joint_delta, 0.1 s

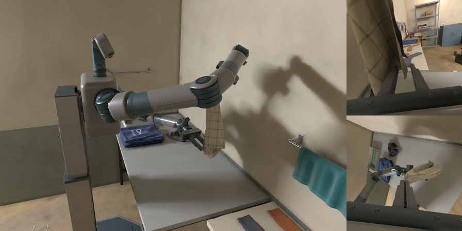R joints 110 42 -87 80 -50 88 -143, 637 -175 582, -8 56 -83, 12 -82 -56, 2. L joints 44 22 -65 92 99 -27 -53, 604 -154 233, 16 -96 -22, -99 -16 0, 38. Torso joints 835. Base. Camera -8 -1214 900, 34 87 -36, 94 -35 2

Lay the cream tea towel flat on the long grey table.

R500500500500500500500504 L501498500497500500500490 B500500500
